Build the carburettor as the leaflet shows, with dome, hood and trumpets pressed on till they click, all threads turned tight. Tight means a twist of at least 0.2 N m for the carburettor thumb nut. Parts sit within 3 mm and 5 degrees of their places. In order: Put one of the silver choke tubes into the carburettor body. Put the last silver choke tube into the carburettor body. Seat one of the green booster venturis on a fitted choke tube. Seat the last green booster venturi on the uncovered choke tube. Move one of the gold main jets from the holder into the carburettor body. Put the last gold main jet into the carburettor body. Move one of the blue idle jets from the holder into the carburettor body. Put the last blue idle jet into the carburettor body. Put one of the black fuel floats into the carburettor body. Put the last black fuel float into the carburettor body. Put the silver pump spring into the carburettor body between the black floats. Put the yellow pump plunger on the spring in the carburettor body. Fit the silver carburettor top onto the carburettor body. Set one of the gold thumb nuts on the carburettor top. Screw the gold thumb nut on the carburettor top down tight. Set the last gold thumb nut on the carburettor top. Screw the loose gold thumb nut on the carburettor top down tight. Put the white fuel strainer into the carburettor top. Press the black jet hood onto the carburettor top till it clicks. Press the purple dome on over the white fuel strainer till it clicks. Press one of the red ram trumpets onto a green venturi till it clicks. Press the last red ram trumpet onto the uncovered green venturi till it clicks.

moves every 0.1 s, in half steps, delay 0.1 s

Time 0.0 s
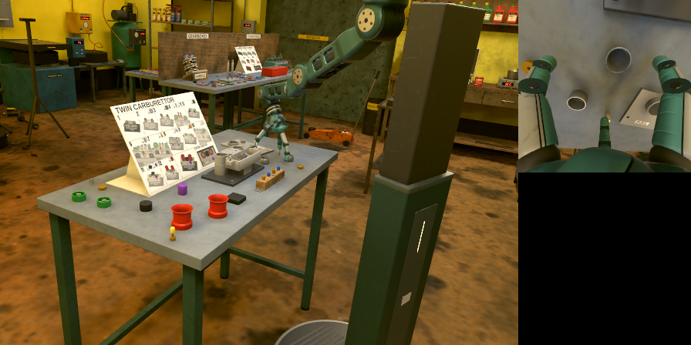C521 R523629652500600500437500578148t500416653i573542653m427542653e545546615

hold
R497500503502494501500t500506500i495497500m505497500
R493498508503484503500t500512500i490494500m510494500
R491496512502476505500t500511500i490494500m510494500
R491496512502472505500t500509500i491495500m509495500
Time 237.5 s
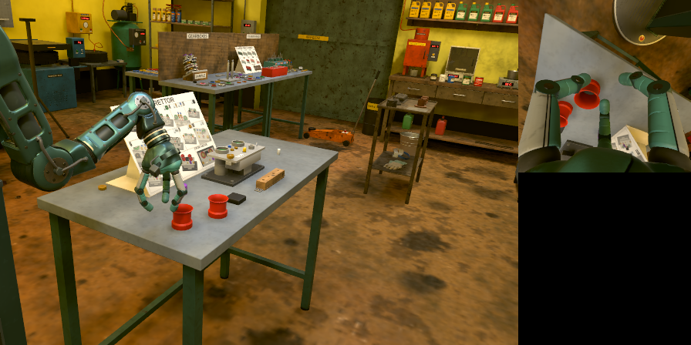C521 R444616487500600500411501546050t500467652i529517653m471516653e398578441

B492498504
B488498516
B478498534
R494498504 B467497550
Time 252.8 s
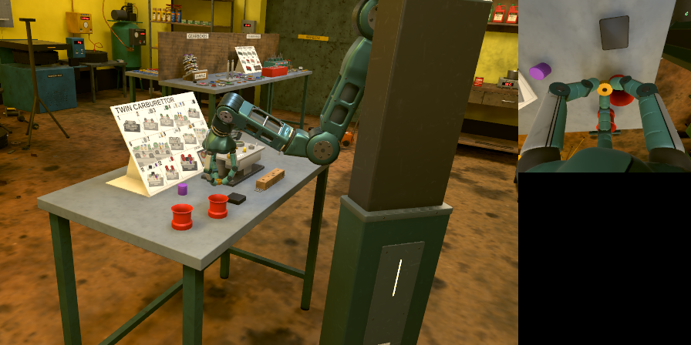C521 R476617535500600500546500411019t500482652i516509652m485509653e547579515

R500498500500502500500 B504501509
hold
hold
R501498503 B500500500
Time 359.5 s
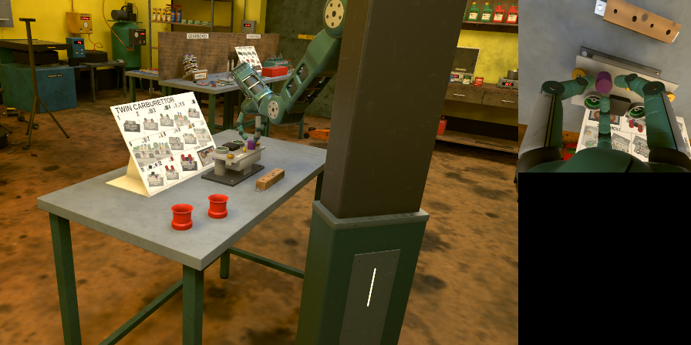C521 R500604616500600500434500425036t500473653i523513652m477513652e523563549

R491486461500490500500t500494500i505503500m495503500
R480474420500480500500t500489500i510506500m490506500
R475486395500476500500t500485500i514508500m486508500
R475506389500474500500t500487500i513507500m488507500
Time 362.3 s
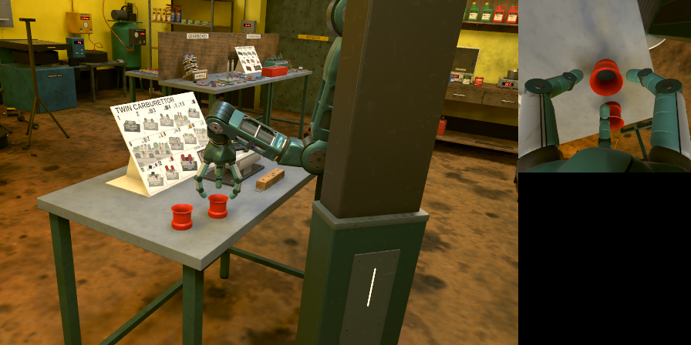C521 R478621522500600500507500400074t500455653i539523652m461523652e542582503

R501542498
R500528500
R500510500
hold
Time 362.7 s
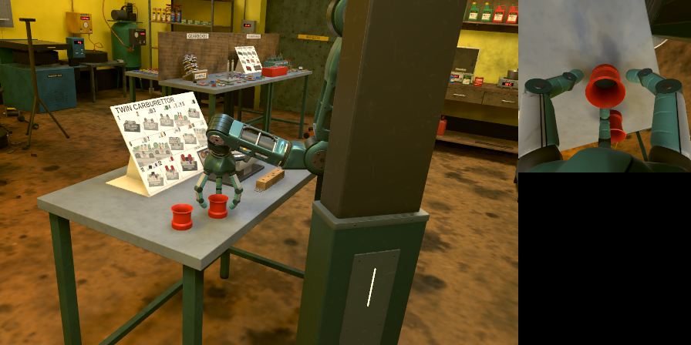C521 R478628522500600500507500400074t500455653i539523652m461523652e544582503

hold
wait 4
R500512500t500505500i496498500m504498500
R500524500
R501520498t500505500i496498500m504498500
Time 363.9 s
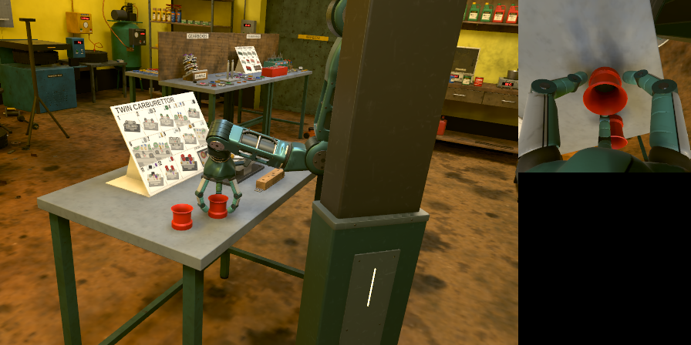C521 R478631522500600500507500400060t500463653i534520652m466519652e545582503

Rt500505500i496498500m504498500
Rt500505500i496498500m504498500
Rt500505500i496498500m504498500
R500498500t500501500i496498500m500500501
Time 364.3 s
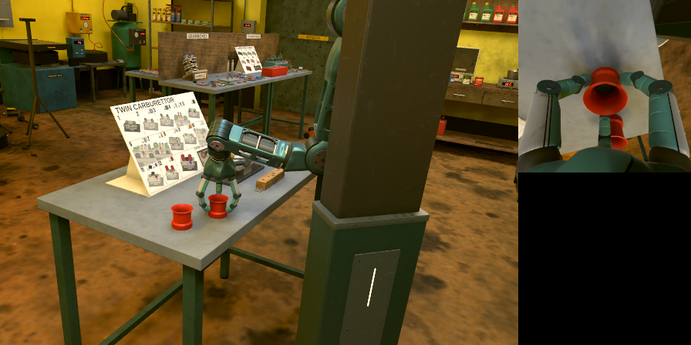C521 R478631522500600500507500400050t500469653i529517652m471517652e545582503

R500482506t500503499i497498499m503498499
R499464519498498499500t500508497i491495497m510494496
R497452548500494500500t500513495i485492494m517490493
R494450574500492500500t500514495i484491493m517490493
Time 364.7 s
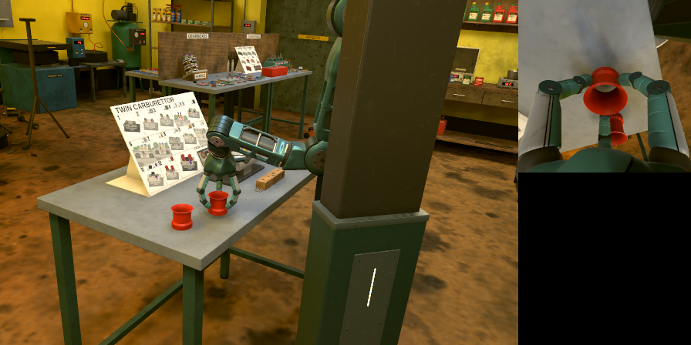C521 R478626525500600500508500400046t500470652i528516652m472516652e544582503

R494452592500490500500
R494452598500488500500
R494452598500488500500
R494450598502490501500
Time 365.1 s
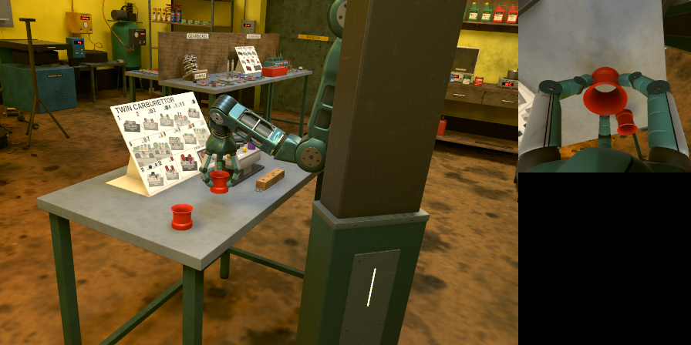C521 R477616544500600499516499401045t500471652i527516652m472516652e537581508

R494450598503490499500
R494450598503488499500
R494452598500488500500
R496456599500488500500
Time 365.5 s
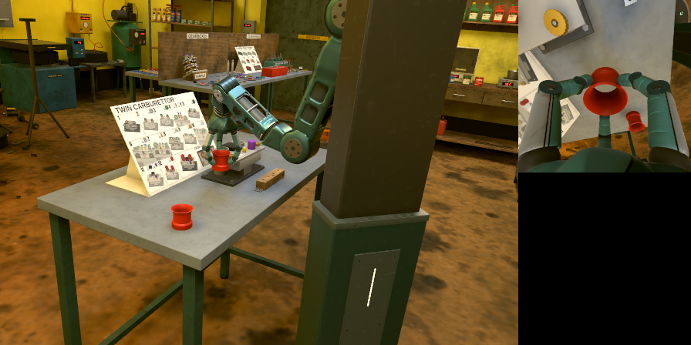C521 R476607562501600500522499403045t500471652i527516652m472516652e531579515

R495468602502488501500
R493482606502488501500
R494492604502488501500
R496496599502490501500
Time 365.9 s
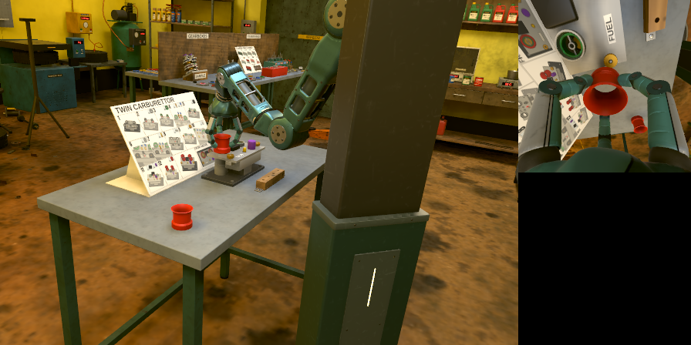C521 R475600586501600499532499405045t500471652i527516652m472516652e522572531

R497506573502492501500
R497514548500494500500
R499512521
hold
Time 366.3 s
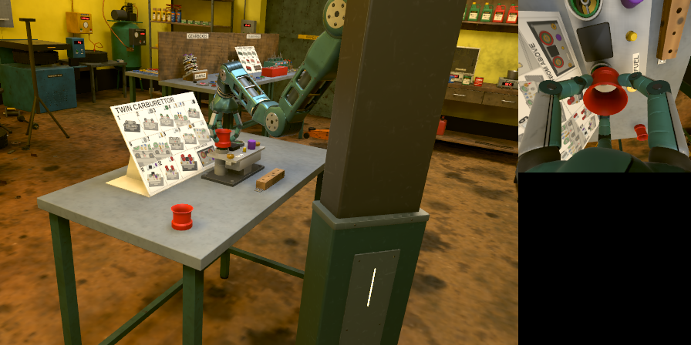C521 R474602599501600499537499407045t500471652i527516652m472516652e521568538

hold
hold
R500500500502500501500
hold
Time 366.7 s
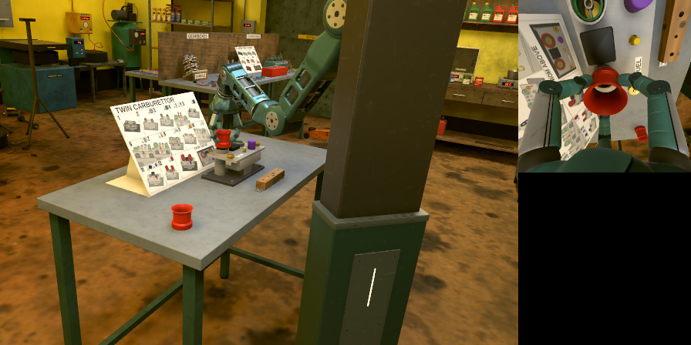C521 R474602600501600500537499407045t500471652i527516652m472516652e521568538

R498500499
R498500499
R497504501
R497508501
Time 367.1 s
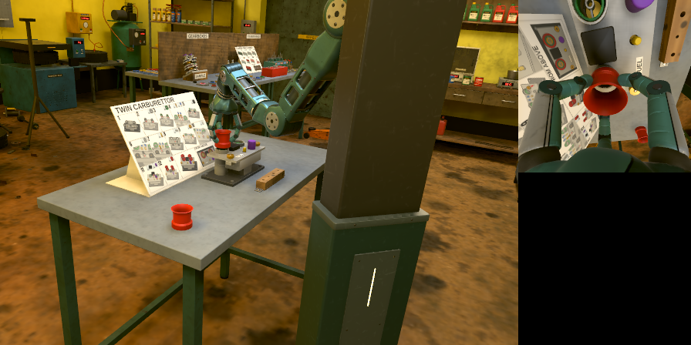C521 R474602600500600500537500407045t500471652i527516652m472516652e521568538

R498510499
R500514500
R500518500
R500522500
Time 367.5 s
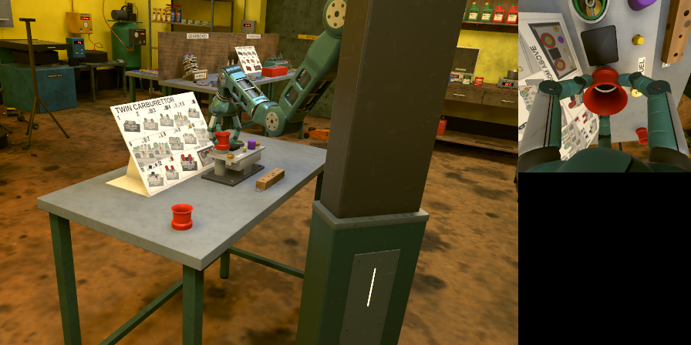C521 R473605600500600500537500407045t500471652i527516652m472516652e521569537

R501524498
R500522500
R500518500
R500524500
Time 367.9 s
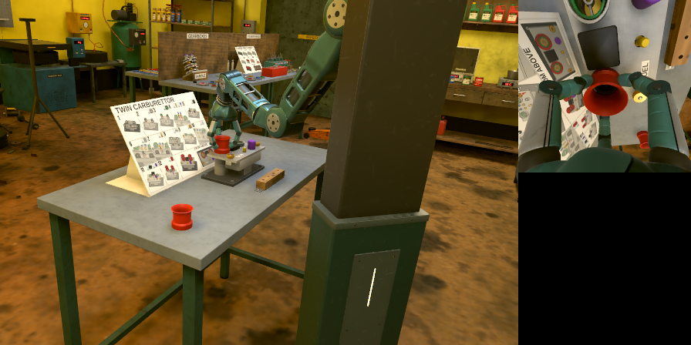C521 R473608600500600501537501407045t500471652i527516651m473516651e522569537

R500528500
R500532500m515490495
R500532500
hold
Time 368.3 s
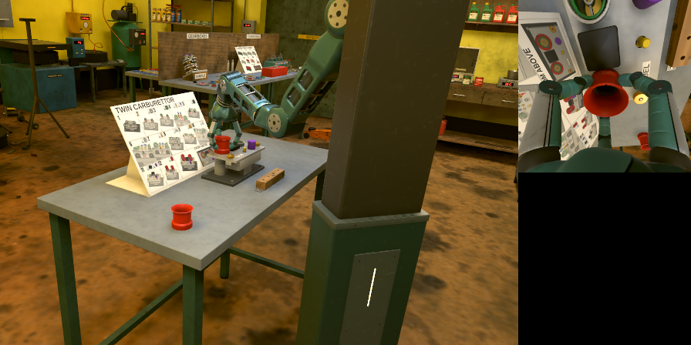C521 R473609601499600502537502407045t500471652i528516651m473516651e522569536

hold
R500518500
R500506500
R500498500
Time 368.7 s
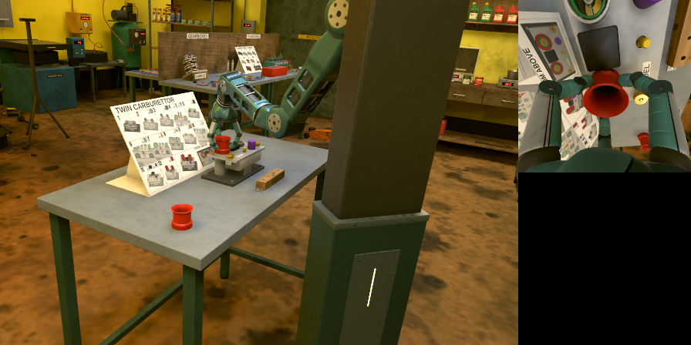C521 R473609600500600501537502407045t500471652i528516651m473516651e522569537

R500494500
R500492500
hold
hold
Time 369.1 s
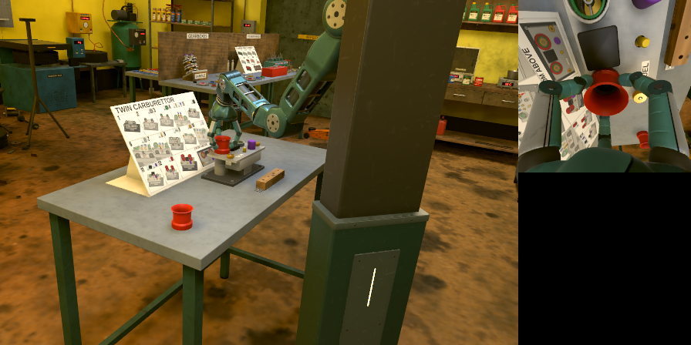C521 R473608600501600500537500407045t500471652i528516651m473516652e522569537

hold
R500496500t500507498i492495498m508495497
R500498500t500499500i499500500m501500500
Ri501500500m499500500
R500500500t500498500i501501500m499501500
Rt500498500i501501500m499501500
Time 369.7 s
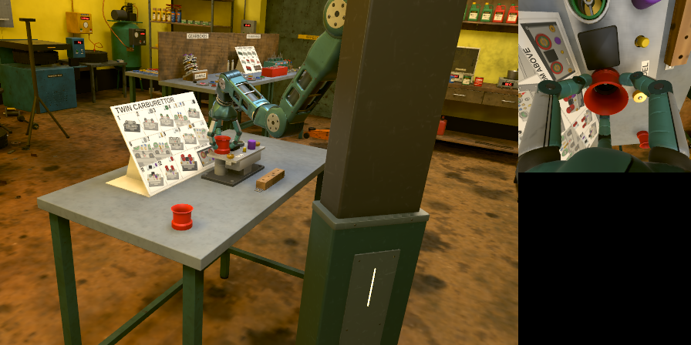C521 R473608600500600500537500407049t500469653i529517652m471517653e522569537

Rt500498500i502501500m498501500
R501500498t500491500i507504500m493504500
R501496498t500487500i511506500m490506500
R501482498i508505500
R500462500i504502500
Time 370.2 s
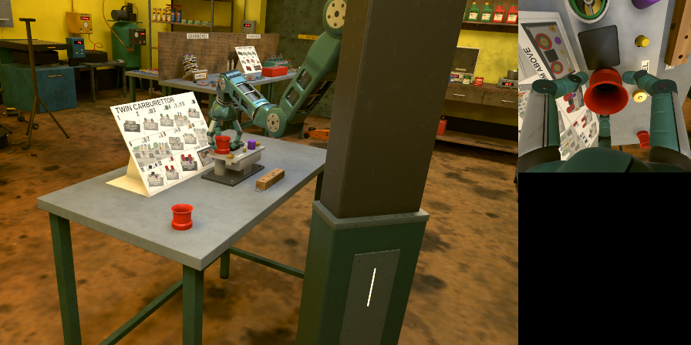C521 R473607600500600500537500407069t500458653i538522652m463521653e522569537

R499448496
R497444484
R490456456498504499500
R486474429
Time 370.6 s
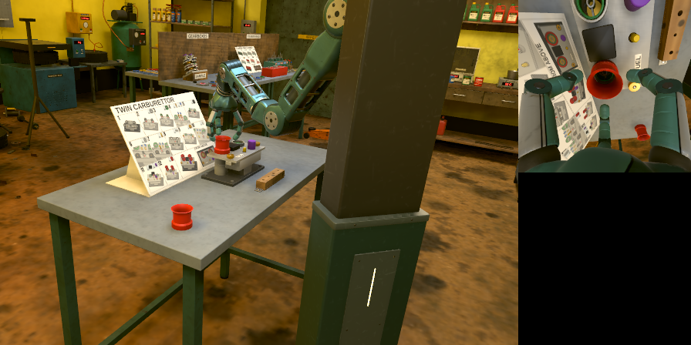C521 R473597598500600500537500407074t500455653i540523652m461523652e519568537

R483496407500506500500
R482510398500506500500
R482520398498506499500
R482528398498506499500
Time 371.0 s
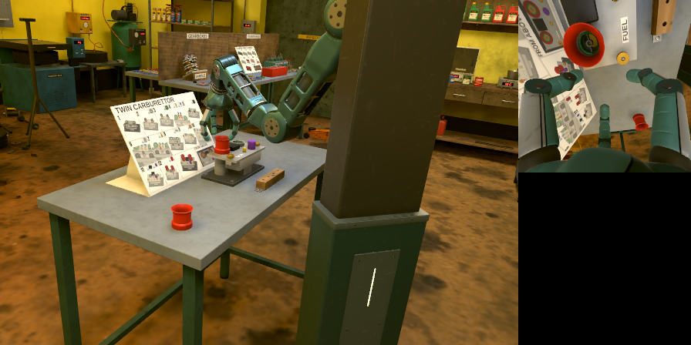C521 R470596582500600501533501406075t500455653i540523652m460523652e520572529

R481530400498506499500
R481530400500506500500
R481530400500506500500
R481530400498506499500
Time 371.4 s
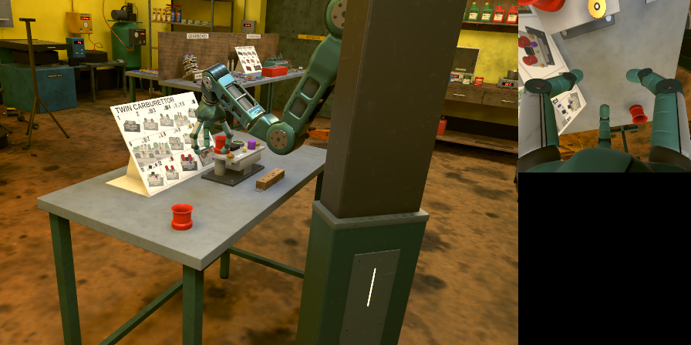C521 R465602558500600501529501404075t500455653i540523652m460523652e523576515

R481528400498506499500
R481530400498506499500
R481530400500506500500
R481530400500506500500
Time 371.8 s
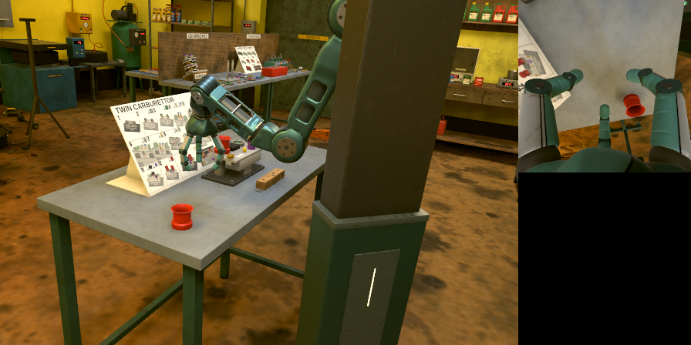C521 R462608539500600500525500403075t500455653i540523652m460523652e525577509

R481530400498506499500
R483528400498506499500
R482526404497506501500
R484526411499506502500
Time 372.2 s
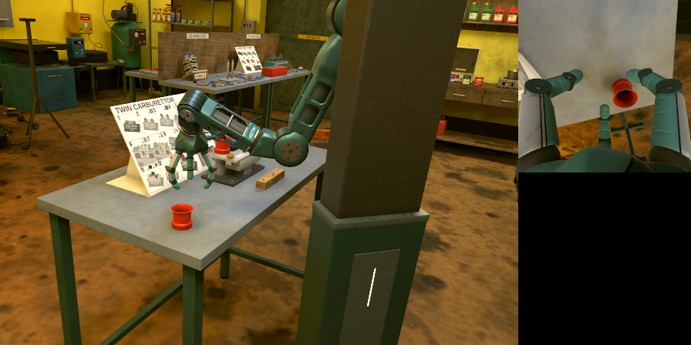C521 R458614518501600500521500402075t500455653i540523652m460523652e524577502

R486522429
R493514450498504499500
R496506475498502499500
hold
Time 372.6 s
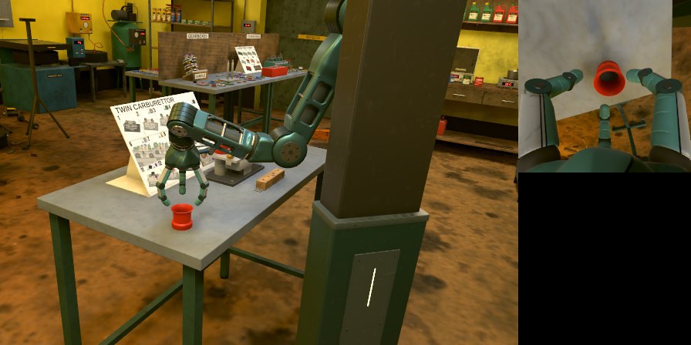C521 R455619503500600500517500401075t500455653i540523652m460523652e521576497

hold
hold
hold
R503514499
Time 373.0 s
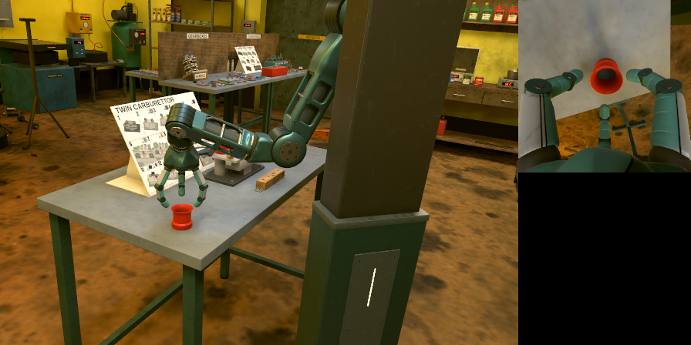C521 R455619502500600500517500401075t500455653i540523652m460523652e521576497

R503530497
R503542497
R501542498
R500528500
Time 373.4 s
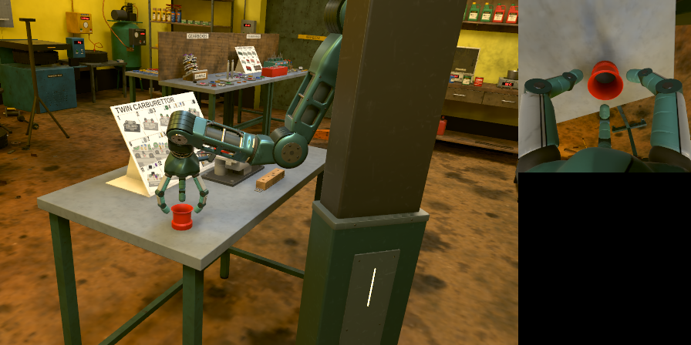C521 R455624501500600500517500401075t500455653i540523652m460523652e522577497

R500510500
hold
hold
R502514501t500505500i496498500m504497500
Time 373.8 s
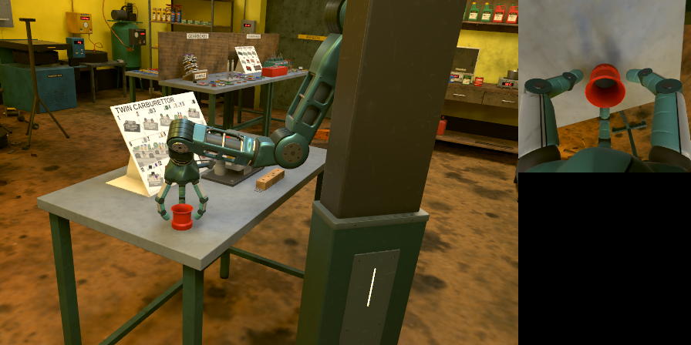C521 R455628501500600500517500401075t500455653i540523652m460523652e523577497

R502526501
R500522500t500505500i496498500m504497500
Rt500505500i496498500m504497500
Rt500505500i496498500m504497500
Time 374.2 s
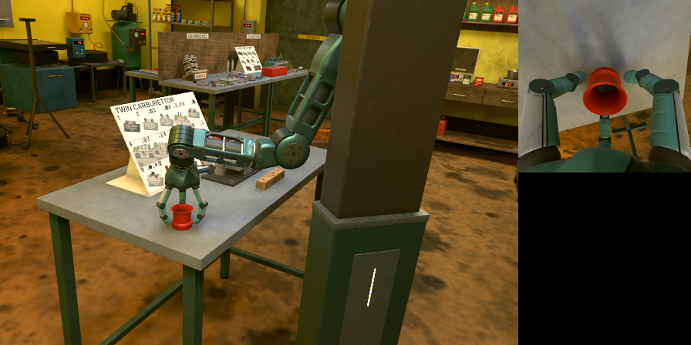C521 R455631501500600500517500401064t500461653i535520652m465520653e523577497

Rt500505500i496498500m504497500
Rt500505500i496498500m504497500
Rt500505500i496498500m504497500
Rt500505500i496498500m504497500
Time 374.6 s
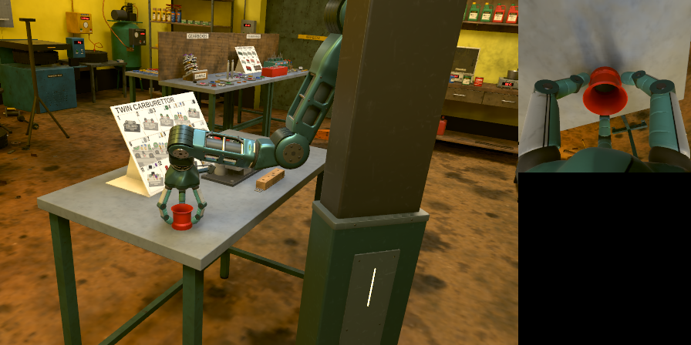C521 R455631501500600500517500401053t500467653i531518652m470518653e523577497

Rt500505500i496498500m504497500
R501498503t500501500i496498500m501500500
R504480508500502500500t500503499i497498499m504498499
R505462521500504500500t500508497i491495497m511494496
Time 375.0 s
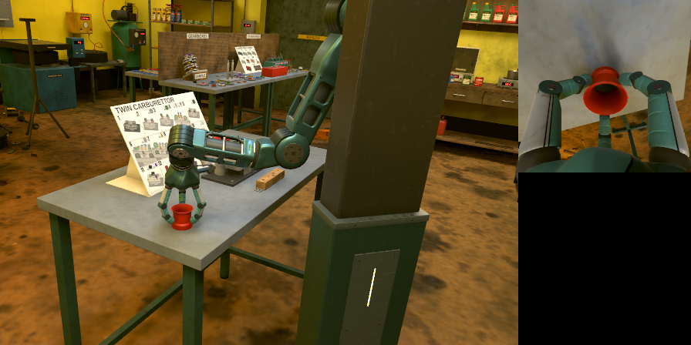C521 R456631502500600500517500401048t500469653i529517653m471516653e523577497

R511452551500508500500t500514495i485491494m517490493
R520450580500512500500t500514495i484491494m517490493
R524448596500516500500i484491493
R527448601500516500500
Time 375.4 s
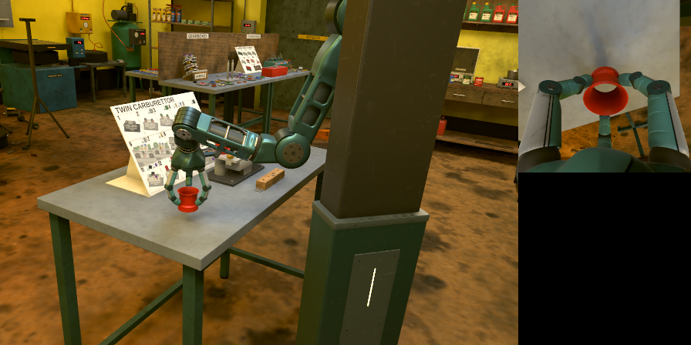C521 R458621514500600500510500401045t500470652i528516652m473515652e524578500

R526452603500516500500
R526456603501516498500
R524456603503516499500
R524456603502518501500
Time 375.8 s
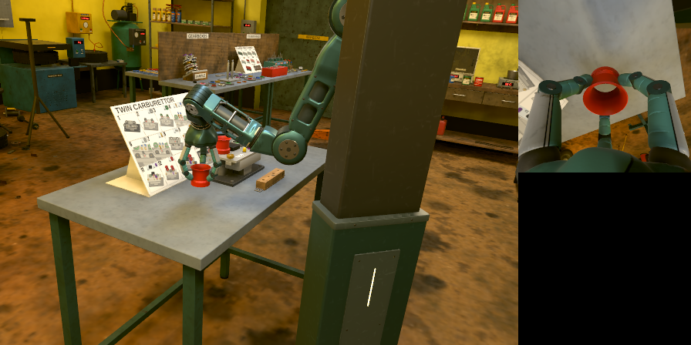C521 R464611535500600499498499400045t500470652i528516652m473515652e525578507

R526458603502518501500
R528458604501516498500
R526456603501516498500
R525456605500518500500
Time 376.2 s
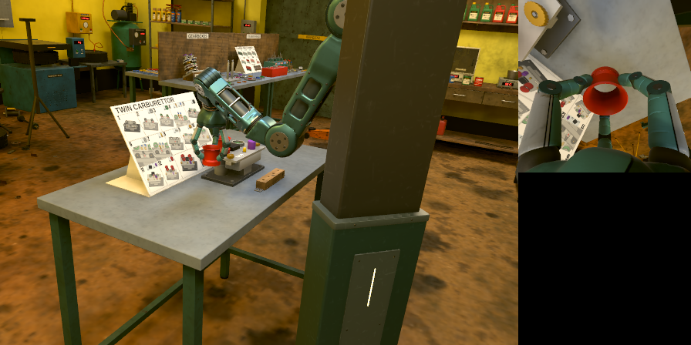C521 R470602557500600499486499401045t500470652i528516652m473515652e521576515

R525458605502518501500
R526460603503516499500
R525464605503516499500
R527470606500518500500
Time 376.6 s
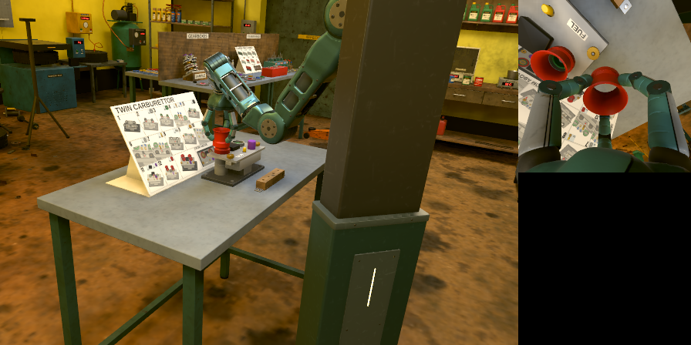C521 R475594579500600499474500403045t500470652i528516652m473515652e517571527

R528482610500518500500
R528494610502518501500
R528502610502518501500
R527510608502518501500
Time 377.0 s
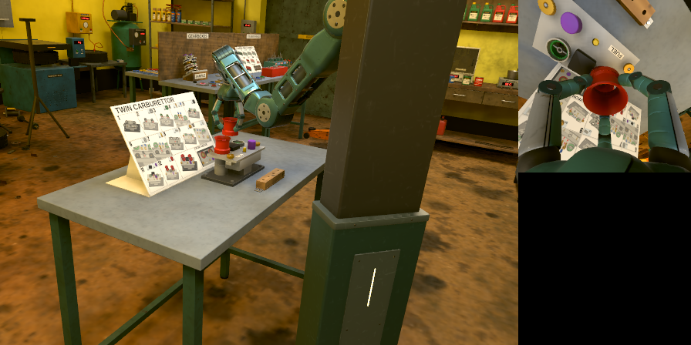C521 R481591602500600499461499408045t500470652i528516652m473515652e515563541

R525530601503516499500
R521548589503514499500
R514552561502510501500
R508542537502506501500
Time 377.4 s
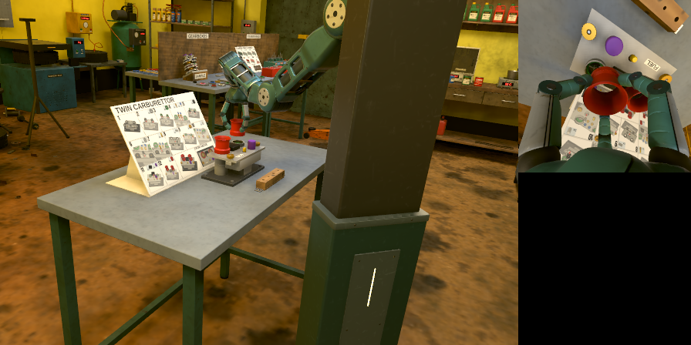C521 R487599623501600499451499413045t500470652i528516652m473515652e515553555

R501526515
hold
R499500497
hold
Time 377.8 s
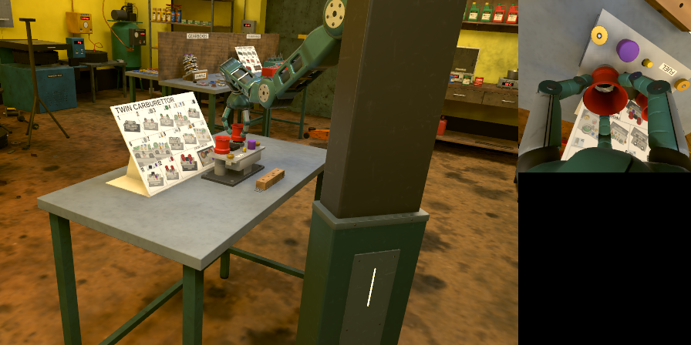C521 R487602625500600500450500413045t500470652i528516652m473515652e515552556

hold
R500506500
R499510502
R500514500
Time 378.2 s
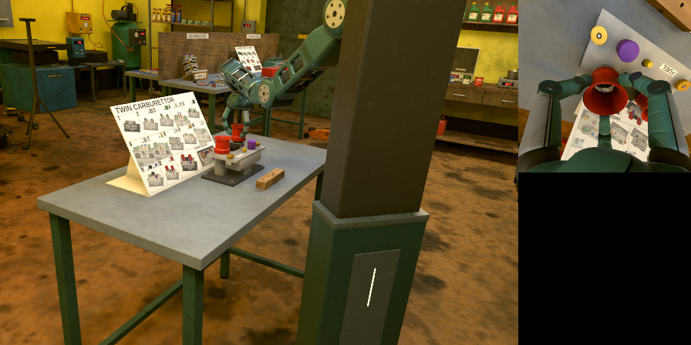C521 R487603625500600500450500413045t500470652i528516652m473515652e515553556

R500516500
R500522500
R500522500
R500522500
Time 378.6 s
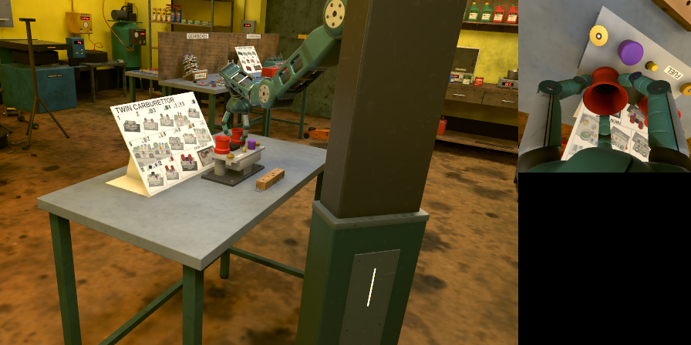C521 R487607625501600500450500413045t500470652i528516652m473515652e515553556

R500520500
R501520498
R501526498
R501530498
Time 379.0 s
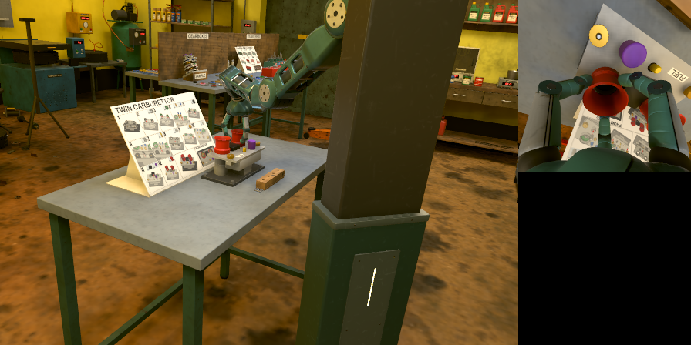C521 R487609625500600501450501413045t500471652i528516651m474515652e515553556

R501532498
R501532498
hold
hold
R501518498
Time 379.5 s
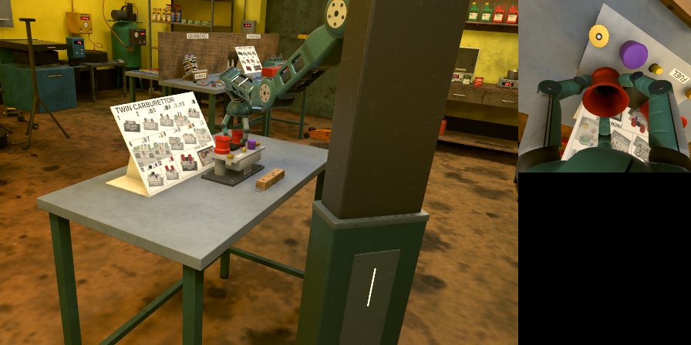C521 R487609625500600502450501413044t500471652i528516650m474515651e515552556

R501506498
R501500498
R501494498
R501494498
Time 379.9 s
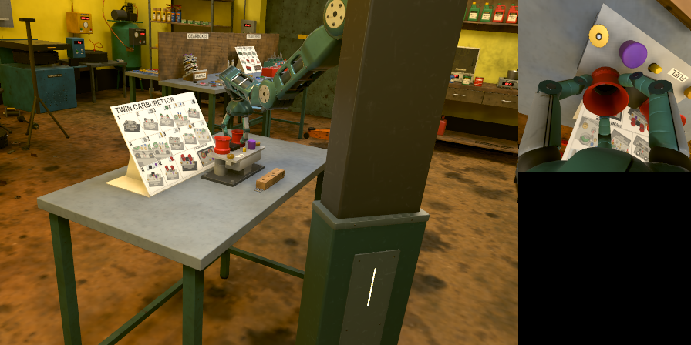C521 R487609625500600500450500413045t500471652i528516651m474515651e515553555

R501494498
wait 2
R501496498t500507498i492495498m508495497
R501498498t500499500i499500500m501500500
Ri501500500m499500500
R500500500t500499500i501501500m499501500
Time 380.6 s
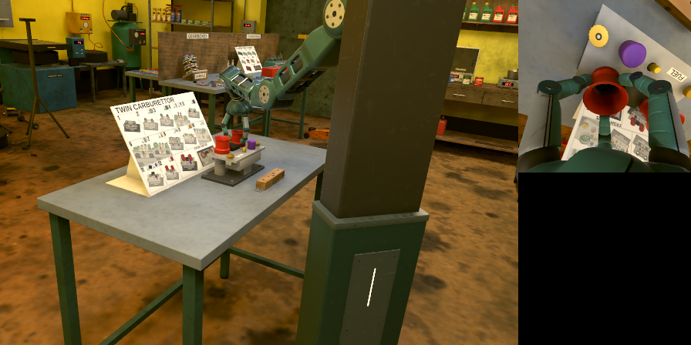C521 R487608625500600500450500413048t500468653i529517652m472516652e515553555

Rt500499500i502501500m498501500
Rt500498500i502501500m498501500
R501500498t500490500i507504500m493504500
R501496498m493504500
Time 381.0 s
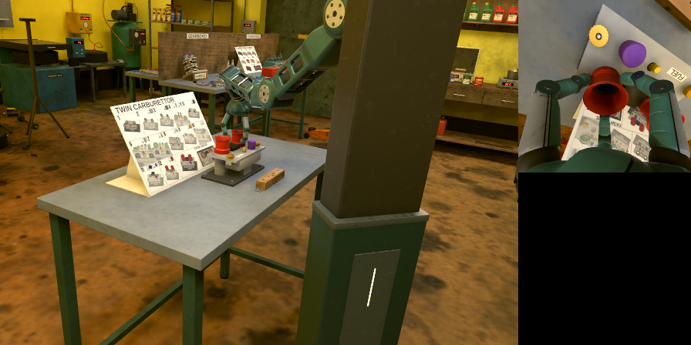C521 R487608625500600500450500413055t500464653i532519652m469518652e515553556

R501480498
R500460500
R501444498
R505438491500498500500
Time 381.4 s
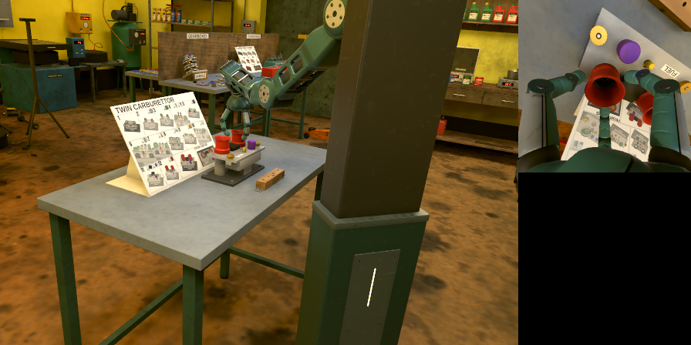C521 R487603625500600500450500413067t500458653i537521652m464521652e515553556

R519442466500492500500
R532448441500484500500
R541452421498478499500
R546452415498476499500
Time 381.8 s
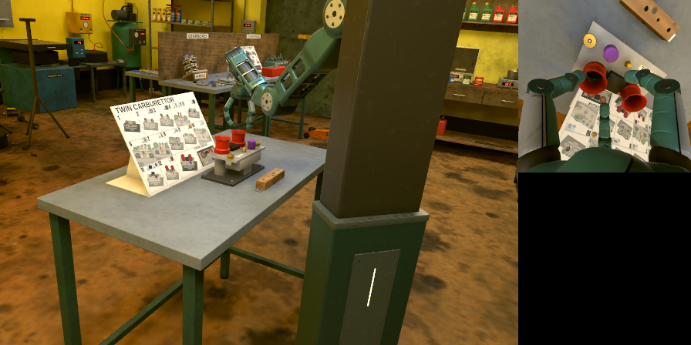C521 R492589615500600501459500409068t500458653i537521652m464521652e519560549

R547454413498476499500
R542458420498478499500
R532466435498482499500
R523478455498486499500
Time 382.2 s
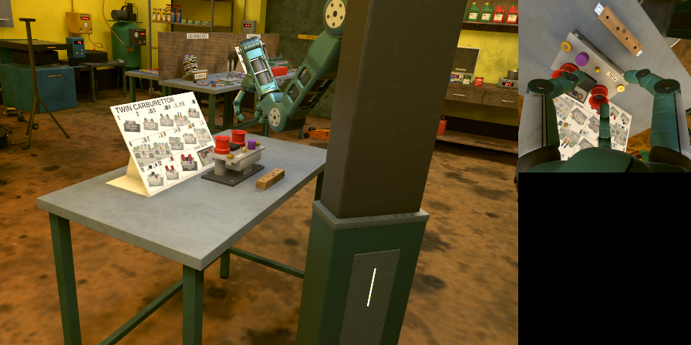C521 R501580598500600501473501404068t500458653i537521652m464521652e524568541

R513490477
hold
R500500500
hold
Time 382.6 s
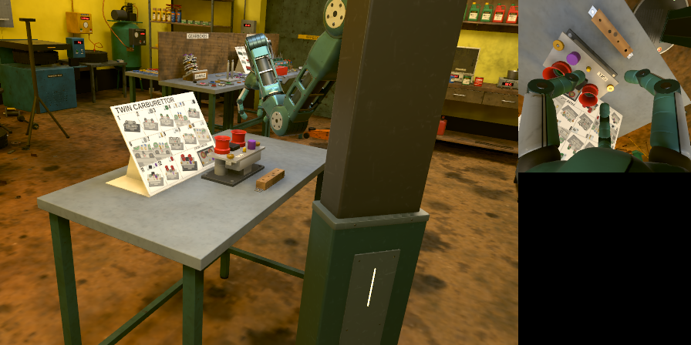C521 R502579595500600500476500403068t500458653i537521652m464521652e525569540

hold
hold
hold
hold
